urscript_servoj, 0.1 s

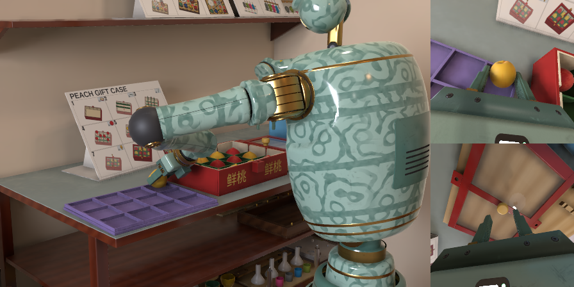R joints 112 41 -109 68 -108 96 -139, 626 -332 98, 0 0 -100, -71 -70 0, 46. L joints 86 61 -103 130 38 -88 123, 529 264 39, 76 10 -64, 13 -99 0, 52. Torso joints 224. Base. Camera -762 1310 523, 69 -69 -22, -70 -71 0
servoj([1.9512, 0.7142, -1.9020, 1.1817, -1.8840, 1.6754, -2.4202]) # right
rq_move(148) # right
servoj([1.4969, 1.0592, -1.7998, 2.2731, 0.6597, -1.5300, 2.1390]) # left
rq_move(135) # left
set_torso([0.224])
set_base([0.000, 0.000, 0.0000])

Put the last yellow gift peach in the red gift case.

servoj([1.5046, 1.0643, -1.7947, 2.2816, 0.6724, -1.5353, 2.1344]) # left
rq_move(142) # left
set_base([0.000, 0.000, -0.0001])
